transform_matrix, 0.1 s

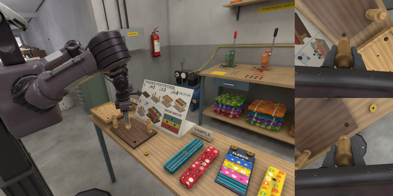R 399 -203 172, 0 0 -100, -50 -86 0, 30. L 526 -17 176, 0 0 -100, -70 71 0, 31. Base. Camera 64 -807 589, 58 71 -41, 74 -67 -10
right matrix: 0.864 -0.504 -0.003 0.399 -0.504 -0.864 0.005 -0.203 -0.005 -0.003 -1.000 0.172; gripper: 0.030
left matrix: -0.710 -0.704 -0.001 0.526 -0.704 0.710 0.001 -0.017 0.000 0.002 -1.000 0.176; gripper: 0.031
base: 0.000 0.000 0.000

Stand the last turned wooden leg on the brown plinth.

right matrix: 0.864 -0.504 -0.006 0.401 -0.504 -0.864 0.004 -0.202 -0.007 0.000 -1.000 0.171; gripper: 0.017
left matrix: -0.710 -0.704 -0.004 0.528 -0.704 0.710 0.000 -0.016 0.003 0.003 -1.000 0.175; gripper: 0.017
